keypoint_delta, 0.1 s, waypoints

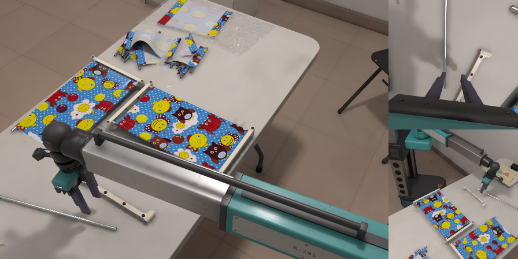R -271 1060 680, 15 99 -5, 36 -1 93, 47. Camera 1119, 2 74 67, 100 -2 0

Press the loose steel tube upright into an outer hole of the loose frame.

R478502489511499498505499500
